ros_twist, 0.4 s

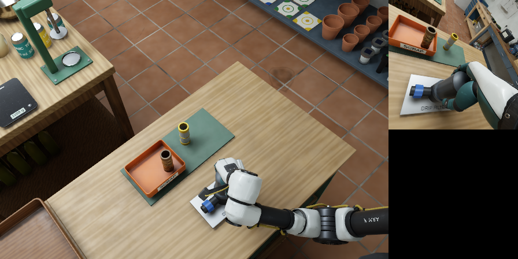R 447 -384 986, 0 0 -100, 31 -95 0, 58, tips 17 11 125, 22 83 126, 4 84 126, -13 76 121, -28 79 109. Base. Camera 472 69 2012, 6 -53 -84, -100 -3 -5

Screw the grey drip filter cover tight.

twist: {linear: {x: -0.001, y: -0.003, z: 0.001}, angular: {x: -0.01, y: -0.01, z: 1.65}}
gripper: {position: 0.060}
thumb: {thumb_x: -0.001, thumb_y: 0.006, thumb_z: 0.000}
index: {index_x: -0.002, index_y: -0.005, index_z: 0.000}
middle: {middle_x: 0.000, middle_y: -0.009, middle_z: -0.003}
ring: {ring_x: 0.000, ring_y: 0.005, ring_z: 0.000}
little: {little_x: 0.000, little_y: 0.000, little_z: 0.000}
cmd_vel: {linear: {x: 0.000, y: 0.000}, angular: {z: 0.000}}
